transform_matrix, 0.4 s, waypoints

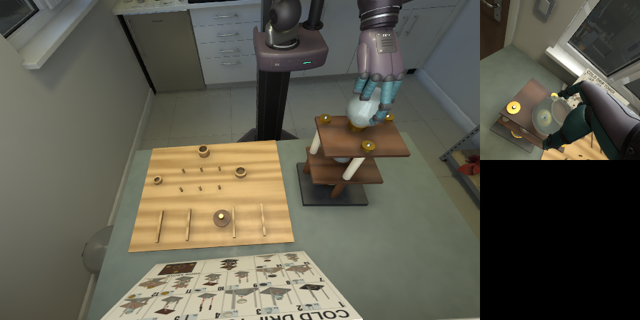R 594 90 339, 0 1 -100, 100 0 0, 90, tips 15 -7 124, 23 97 127, 6 100 125, -10 41 65, -21 39 59. Base. Camera 957 -191 662, -58 -2 -82, 5 100 -5
matrix: 0.001 1.000 0.003 0.594 1.000 -0.001 0.012 0.090 0.012 0.003 -1.000 0.339; gripper: 0.090; thumb: 0.015 -0.007 0.124; index: 0.023 0.097 0.127; middle: 0.006 0.100 0.125; ring: -0.010 0.041 0.065; little: -0.021 0.039 0.059
base: 0.000 0.000 0.000

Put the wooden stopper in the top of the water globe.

matrix: 0.001 1.000 0.003 0.594 1.000 -0.001 0.012 0.091 0.012 0.003 -1.000 0.372; thumb: 0.015 -0.007 0.125; index: 0.023 0.101 0.125; middle: 0.006 0.101 0.125; ring: -0.010 0.040 0.066; little: -0.021 0.040 0.059
